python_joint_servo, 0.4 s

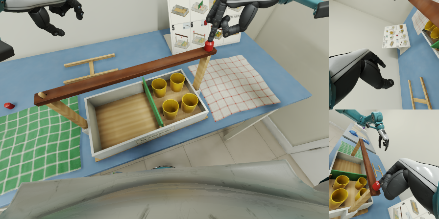R joints 85 62 -58 110 118 -60 -24, 461 -157 285, 3 35 -94, 32 88 34, 0, tips 21 44 81, 17 49 125, 6 43 74. L joints 95 64 -63 132 61 -66 15, 504 205 311, 54 14 -83, -62 74 -27, 29, tips 15 -16 124, 15 -77 126, 7 -44 74. Torso joints 277. Base. Camera 143 -5 493, 47 -4 -88, -8 -100 0
right.servo_j([1.484, 1.074, -1.017, 1.928, 2.052, -1.039, -0.426])
right.gripper.move(0.000)
right.move_thumb(0.021, 0.044, 0.081)
right.move_index(0.017, 0.049, 0.125)
right.move_middle(0.006, 0.043, 0.074)
left.servo_j([1.651, 1.121, -1.098, 2.303, 1.068, -1.160, 0.268])
left.gripper.move(0.029)
left.move_thumb(0.015, -0.016, 0.124)
left.move_index(0.015, -0.077, 0.126)
left.move_middle(0.007, -0.044, 0.074)
torso.move(0.277)
base.move(0.000, 0.000, 0.000)

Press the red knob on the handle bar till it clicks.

right.servo_j([1.463, 1.074, -1.031, 1.931, 2.038, -1.033, -0.436])
right.move_index(0.017, 0.046, 0.124)
left.servo_j([1.653, 1.116, -1.099, 2.298, 1.069, -1.161, 0.265])
left.move_index(0.015, -0.078, 0.126)
